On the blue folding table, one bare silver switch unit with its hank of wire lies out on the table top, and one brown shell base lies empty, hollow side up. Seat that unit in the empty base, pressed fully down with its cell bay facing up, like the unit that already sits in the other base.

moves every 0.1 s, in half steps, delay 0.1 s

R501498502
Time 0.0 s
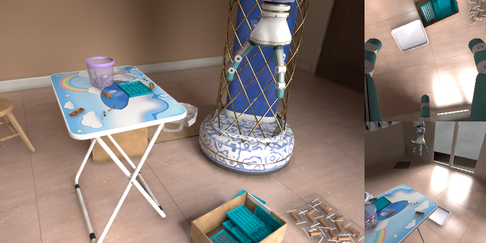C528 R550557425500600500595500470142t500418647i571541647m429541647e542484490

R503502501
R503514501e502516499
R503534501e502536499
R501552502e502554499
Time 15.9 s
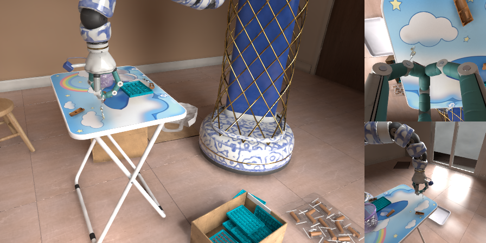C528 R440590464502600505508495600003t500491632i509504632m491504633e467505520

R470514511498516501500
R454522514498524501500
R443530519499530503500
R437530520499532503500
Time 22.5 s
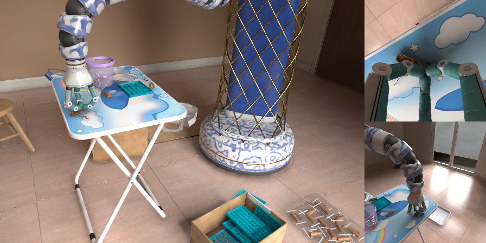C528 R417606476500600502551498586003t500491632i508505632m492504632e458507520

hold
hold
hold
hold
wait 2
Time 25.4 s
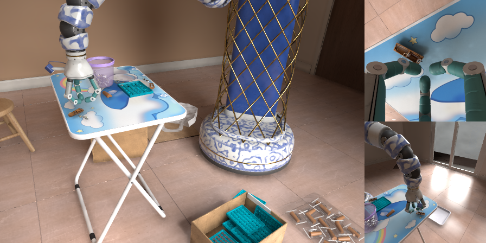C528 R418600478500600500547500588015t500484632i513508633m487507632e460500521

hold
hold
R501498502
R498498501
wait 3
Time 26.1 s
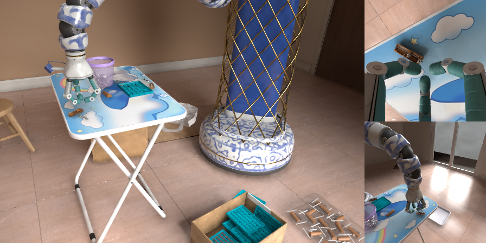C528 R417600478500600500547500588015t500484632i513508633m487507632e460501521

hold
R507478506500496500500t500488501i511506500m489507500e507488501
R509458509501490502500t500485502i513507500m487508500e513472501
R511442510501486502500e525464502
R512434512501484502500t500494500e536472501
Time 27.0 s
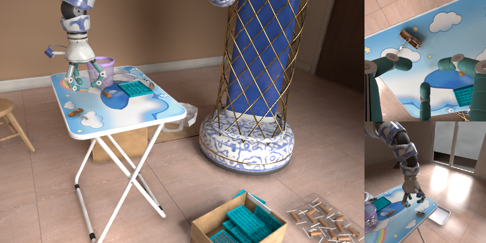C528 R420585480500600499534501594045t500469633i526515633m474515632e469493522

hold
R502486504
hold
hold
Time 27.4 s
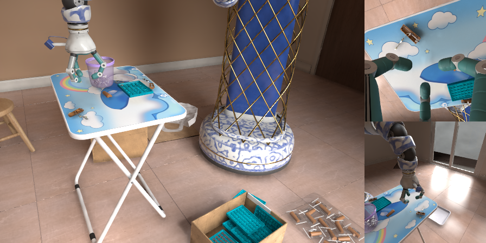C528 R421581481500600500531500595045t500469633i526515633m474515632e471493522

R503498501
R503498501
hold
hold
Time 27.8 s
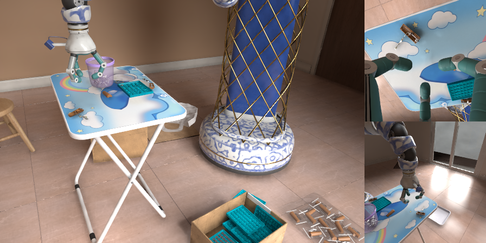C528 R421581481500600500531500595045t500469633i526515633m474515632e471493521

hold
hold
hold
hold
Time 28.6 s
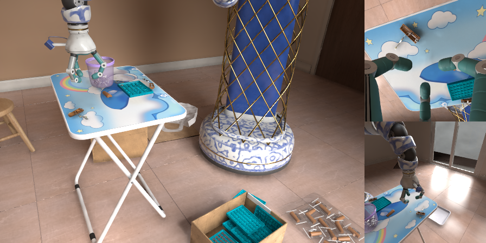C528 R421581481500600500531500595045t500469633i526515633m474515632e471493521

done
